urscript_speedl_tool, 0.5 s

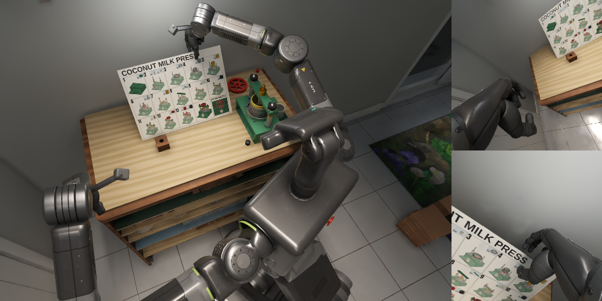R -119 695 936, 0 100 0, -38 0 92, 41, tips 15 19 124, 24 75 125, 6 75 125, -10 40 66, -22 39 60. L -322 657 285, 0 100 0, 59 -1 -81, 21, tips 17 -22 107, 17 -72 108, 6 -43 74, -10 -40 66, -22 -39 60. Base. Camera 977, 1 83 55, 100 -1 0

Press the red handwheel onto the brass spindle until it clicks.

speedl(in_tool([0.000, 0.000, 0.018, 0.00, 0.00, 0.00]), a=5) # right
rq_move(148) # right
set_thumb([0.000, 0.000, 0.000]) # right
set_index([0.000, 0.000, 0.000]) # right
set_middle([0.000, 0.000, 0.000]) # right
set_ring([0.000, 0.000, 0.000]) # right
set_little([0.000, 0.000, 0.000]) # right
speedl(in_tool([0.000, 0.000, 0.000, 0.00, 0.00, 0.00]), a=5) # left
rq_move(200) # left
set_thumb([0.000, 0.000, 0.000]) # left
set_index([0.000, 0.000, 0.000]) # left
set_middle([0.000, 0.000, 0.000]) # left
set_ring([0.000, 0.000, 0.000]) # left
set_little([0.000, 0.000, 0.000]) # left
set_base([0.000, 0.000, 0.000])
